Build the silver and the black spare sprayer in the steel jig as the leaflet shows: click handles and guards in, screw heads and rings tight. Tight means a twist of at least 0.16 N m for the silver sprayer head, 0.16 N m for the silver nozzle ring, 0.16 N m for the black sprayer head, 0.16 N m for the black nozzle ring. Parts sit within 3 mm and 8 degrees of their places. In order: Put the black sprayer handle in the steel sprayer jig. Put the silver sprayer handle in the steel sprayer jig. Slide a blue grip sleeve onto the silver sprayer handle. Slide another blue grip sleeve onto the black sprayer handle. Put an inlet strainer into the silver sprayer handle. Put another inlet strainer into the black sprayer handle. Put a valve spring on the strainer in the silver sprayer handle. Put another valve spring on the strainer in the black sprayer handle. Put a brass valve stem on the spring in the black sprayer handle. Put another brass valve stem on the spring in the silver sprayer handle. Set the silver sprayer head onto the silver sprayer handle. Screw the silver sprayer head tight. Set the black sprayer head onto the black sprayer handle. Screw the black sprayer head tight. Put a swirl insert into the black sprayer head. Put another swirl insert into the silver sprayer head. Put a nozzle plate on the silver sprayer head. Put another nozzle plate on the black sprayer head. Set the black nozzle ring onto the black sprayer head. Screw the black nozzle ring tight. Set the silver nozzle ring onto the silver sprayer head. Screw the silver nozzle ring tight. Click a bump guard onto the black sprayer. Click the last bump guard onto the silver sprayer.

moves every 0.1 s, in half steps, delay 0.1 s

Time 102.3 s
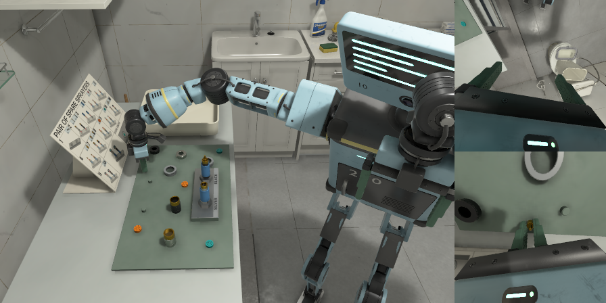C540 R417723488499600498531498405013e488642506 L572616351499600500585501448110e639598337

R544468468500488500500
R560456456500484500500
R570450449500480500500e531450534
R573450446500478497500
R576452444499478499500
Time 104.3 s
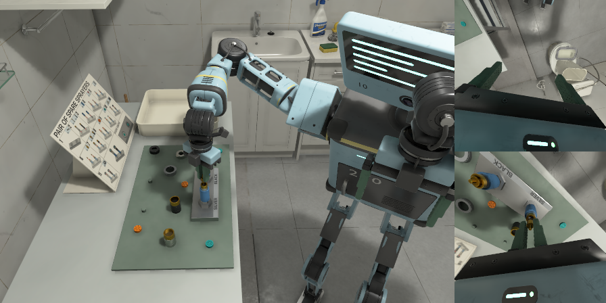C540 R480690443500600498580499440013e500620517 L572617351499600500585501448110e639598337

hold
hold
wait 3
R500508500501500501500
R499516501
R499516501
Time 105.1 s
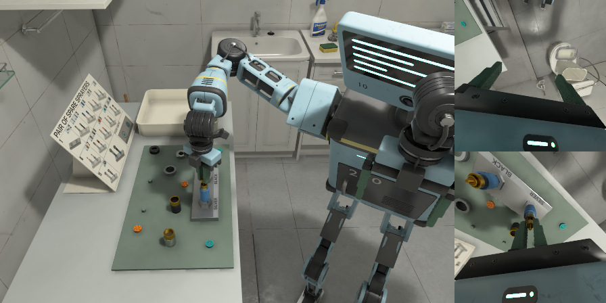C540 R480692443500600498580499440013e500620517 L572616351499600500585501448110e639598337

R500510500
hold
R500502497
R501502499
hold
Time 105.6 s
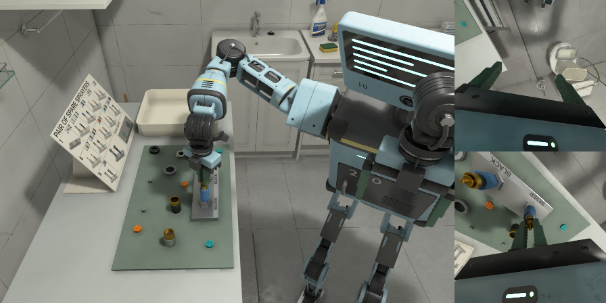C540 R480694443500600498580499440013e499621516 L572616351499600500585501448110e639598337

R500500503
R498500504
R499502501
hold
hold
